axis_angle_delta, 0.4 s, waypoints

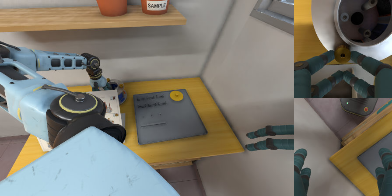R 402 -98 1161, 0 0 -100, -29 96 0, 112, tips 19 -66 131, 19 66 131, -19 66 131, -19 -66 131. L 208 590 942, 0 -1 -100, 80 -60 0, 19, tips 18 17 130, 19 -19 131, -19 -5 127, -19 6 127. Base. Head 49 50. Camera 103 60 1466, 42 49 -77, 76 -65 0

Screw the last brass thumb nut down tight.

right position: 0.0 0.1 0.0; rotation: -0.02 0.34 -0.94 0.5; index: 0.0 0.0 0.0; middle: 0.0 0.0 0.0
left position: -0.5 0.7 0.0; rotation: 0.01 -0.01 -1.00 19.8; gripper: 0.4; thumb: 0.0 -2.7 -1.4; index: 0.0 3.9 -2.4; middle: 0.0 2.7 -2.0; ring: 0.0 -2.7 -1.9
base: 0.0 0.0 0.0
head: -0.1 0.0
